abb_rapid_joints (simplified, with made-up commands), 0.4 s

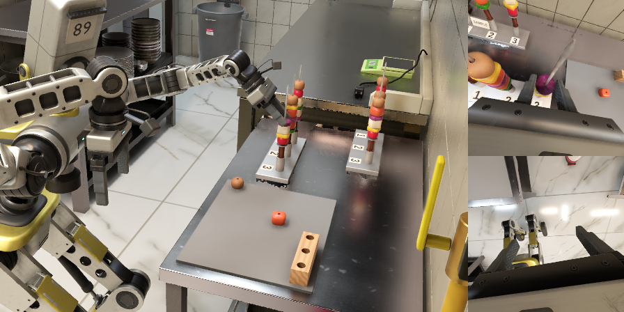R joints 7 129 27 114 -40 99 -144, 278 -292 276, 0 0 -100, 0 -100 0, 110. L joints 78 60 -54 100 -113 75 26, 578 307 184, 71 -11 -70, -15 -99 0, 37. Torso joints 236. Base. Camera 603 -1158 812, -10 88 -46, 99 14 5
T_ROB_R: MoveAbsJ [7.1,129.2,27.1,114.2,-39.6,99.3,-144.0], v10, fine, tool0;
T_ROB_R: g_MoveTo 110.0;
T_ROB_L: MoveAbsJ [77.6,59.9,-54.0,99.7,-113.1,74.7,26.4], v10, fine, tool0;
T_ROB_L: g_MoveTo 36.5;
Set_torso [235.7];
Set_base [0.0,0.0,0.0];

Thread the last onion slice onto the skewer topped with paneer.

T_ROB_R: MoveAbsJ [7.0,129.2,27.1,114.2,-39.6,99.3,-144.0], v10, fine, tool0;
T_ROB_L: MoveAbsJ [78.2,59.4,-54.2,99.1,-112.7,75.8,26.1], v10, fine, tool0;
T_ROB_L: g_MoveTo 51.5;
